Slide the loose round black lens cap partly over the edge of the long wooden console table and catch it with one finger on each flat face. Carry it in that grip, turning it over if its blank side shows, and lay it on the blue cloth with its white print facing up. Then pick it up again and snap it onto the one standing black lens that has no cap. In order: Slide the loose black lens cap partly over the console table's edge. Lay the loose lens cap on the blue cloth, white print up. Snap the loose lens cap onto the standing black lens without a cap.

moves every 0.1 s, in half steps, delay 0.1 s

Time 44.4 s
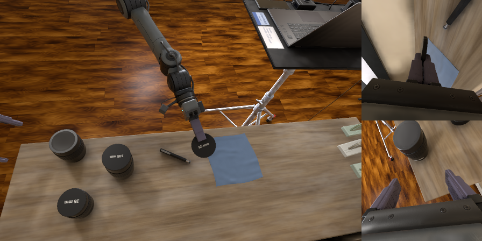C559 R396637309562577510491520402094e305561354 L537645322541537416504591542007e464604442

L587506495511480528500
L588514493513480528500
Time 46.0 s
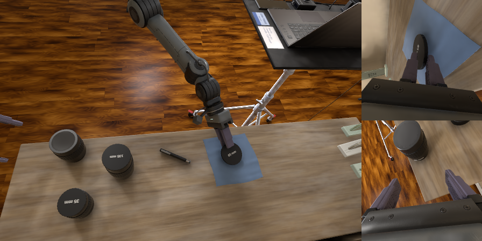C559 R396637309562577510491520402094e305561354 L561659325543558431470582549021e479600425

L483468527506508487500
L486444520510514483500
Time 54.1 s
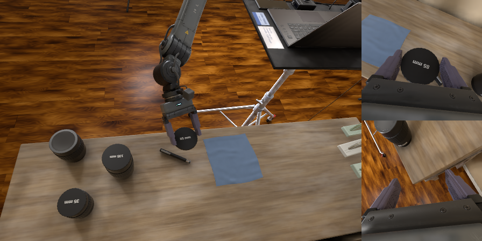C559 R379636302557582505483517403094e297556355 L518641321534559426409500459079e528563433

L395488511500522500500
L390486512499522502500
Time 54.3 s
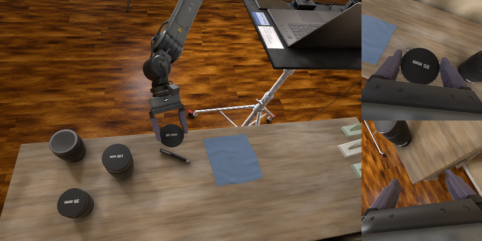C559 R379636302557582505483517403094e297556355 L506640322527559424406501467079e528564434

L390486512499522502500
L392488512500524500500
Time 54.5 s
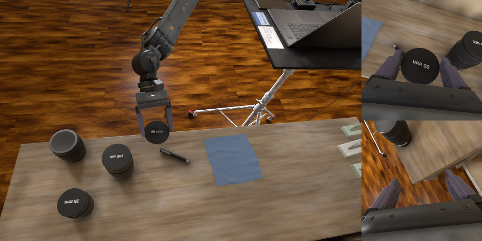C559 R379636302557582505483517403094e297556355 L491638324518559421403500477079e527566433

L393486511500524500500
L393486511500522500500
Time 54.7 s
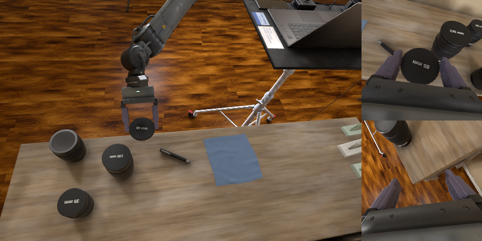C559 R379636302557582505483517403094e297556355 L482637325513559420401500484079e526567433

L392486512500522500500
L392486512500522500500
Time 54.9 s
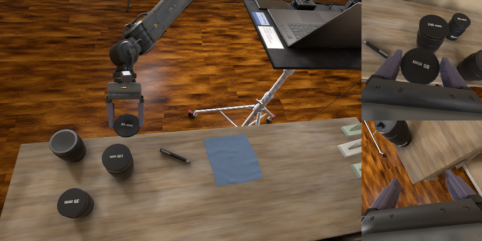C559 R379636302557582505483517403094e297556355 L470635326506559419400500493079e524570432

L392486512502524501500
L394486513501524503500
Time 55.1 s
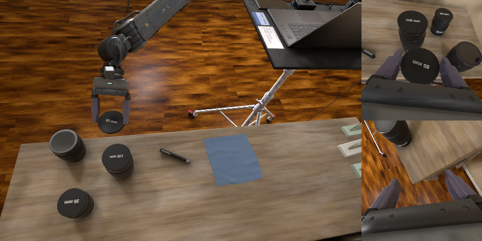C559 R379636302557582505483517403094e297556355 L458634328499559419400500501079e521573430

L396488514499522502500
L401488512500520500500
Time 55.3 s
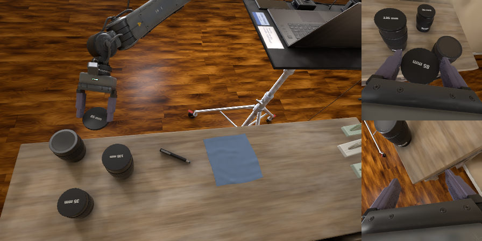C559 R379636302557582505483517403094e297556355 L446632329491559420401500510079e519576428

L422490509500516500500
L450494507500512500500
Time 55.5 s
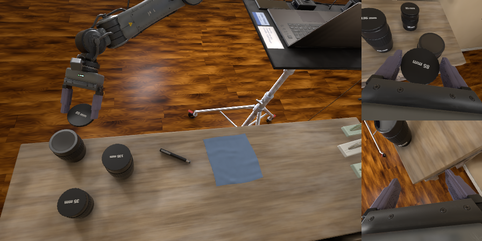C559 R379636302557582505483517403094e297556355 L435631331486559421402500517079e515579426

L475498506
L493498501
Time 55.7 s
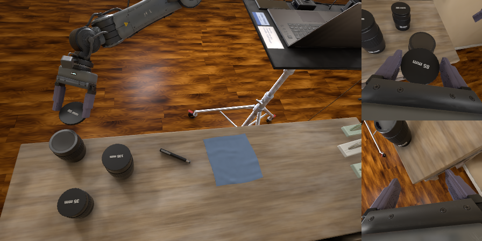C559 R379636302557582505483517403094e297556355 L431630331483559421402500521079e513581424

hold
hold
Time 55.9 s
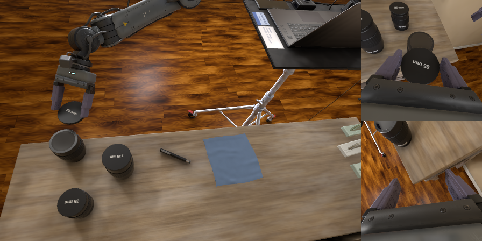C559 R379636302557582505483517403094e297556355 L431630331483559421402500521079e513581424

hold
hold
L496502480
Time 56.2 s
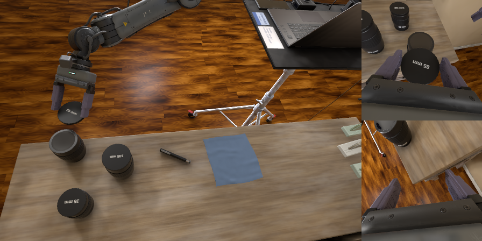C559 R379636302557582505483517403094e297556355 L431630331483559421402500521079e513581424

L494504457
L489506435
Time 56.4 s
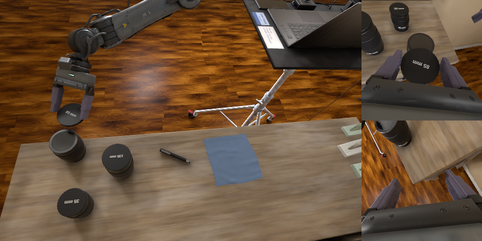C559 R379636302557582505483517403094e297556355 L430631328483559421402500521079e512581423

L486508427
L487506434
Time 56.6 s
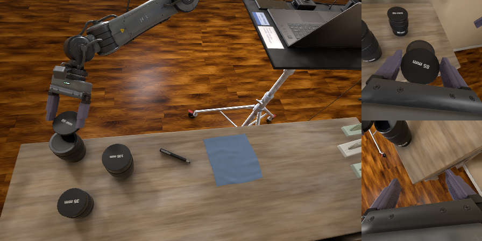C559 R379636302557582505483517403094e297556355 L429631321483559421402500521079e509582419

L491508449
L496514471
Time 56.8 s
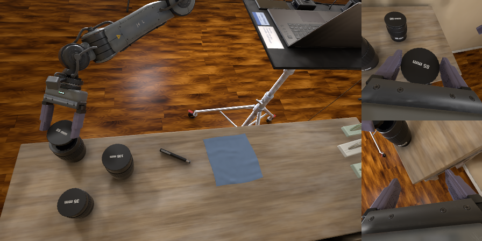C559 R379636302557582505483517403094e297556355 L427632312483559421402500521079e505584413

L499518488
L501520498
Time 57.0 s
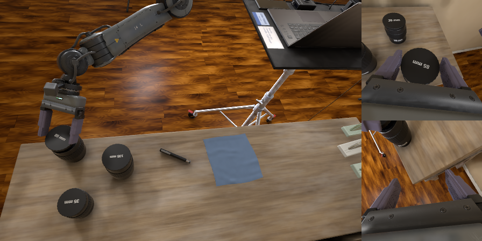C559 R379636302557582505483517403094e297556355 L427634311483559421402500521079e504584413

L499518502
L500518504
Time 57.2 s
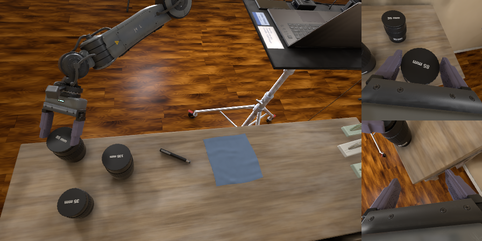C559 R379636302557582505483517403094e297556355 L427636311483559421402500521079e503584413

L502516505498500499500
L501522507
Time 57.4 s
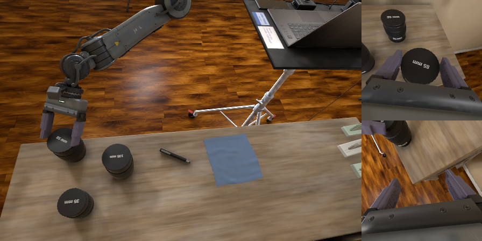C559 R379636302557582505483517403094e297556355 L427637311482558420402499521079e503585413

L503528508
R499500502 L503528508
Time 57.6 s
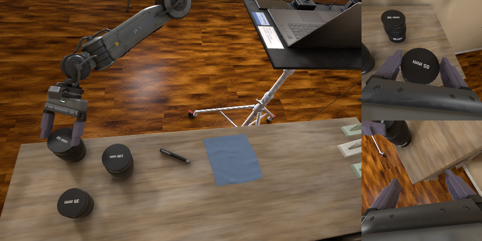C559 R379636301557582505483517403094e297556355 L427637311482557420402500521079e503585413

hold
hold
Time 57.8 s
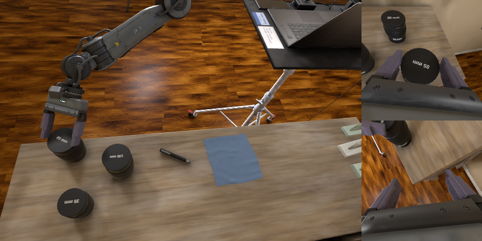C559 R379636301557582505483517403094e297556355 L427637311482557419402499521079e503585413

L502520505
L501514503
L500506500
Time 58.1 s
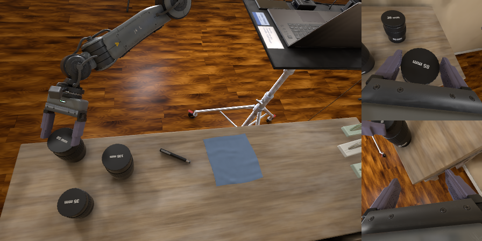C559 R379636301557582505483517403094e297556355 L427637311482557420402499521079e503585413

L500500500
L501496498
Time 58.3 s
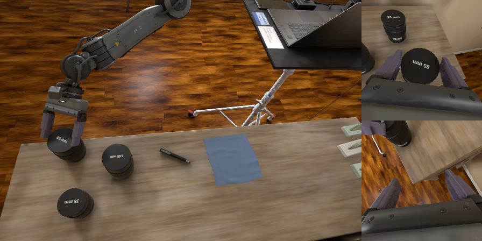C559 R379636302557582505483517403094e297556355 L427637311482558420402499521079e503585413

L501492498
L500490500
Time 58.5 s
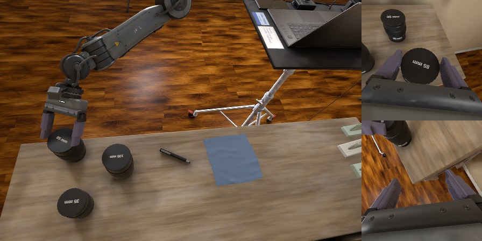C559 R379636302557582505483517403094e297556355 L427637311483558421402500521079e503585413

hold
L499494497
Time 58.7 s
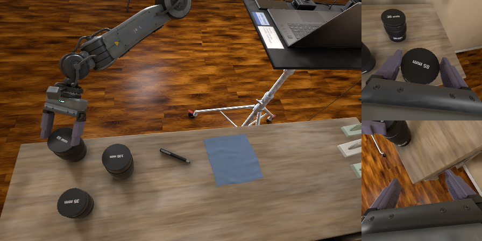C559 R379636302557582505483517403094e297556355 L427637311483559421402500521079e503585413

hold
hold
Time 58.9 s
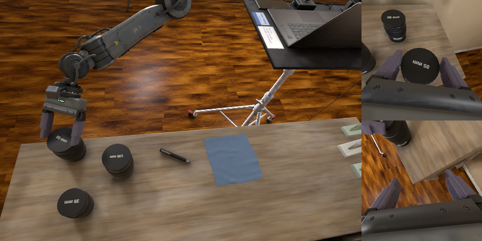C559 R379635302557582505483517403094e297556355 L427636311483559421402500521079e503585412

hold
L500502500
L500506500499500502515
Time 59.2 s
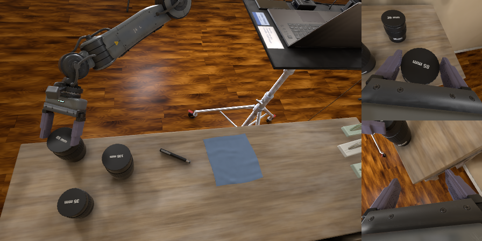C559 R379636302557582505483517403094e297556355 L427636311483559421402500521079e503585412

L500504500
hold
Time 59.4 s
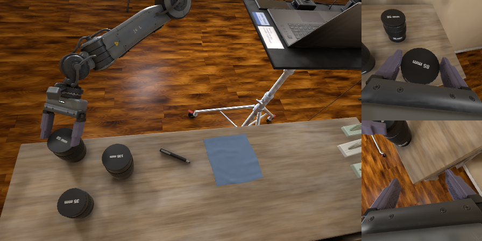C559 R379636302557582505483517403094e297556355 L427637311483559421402500521079e503585413

hold
hold
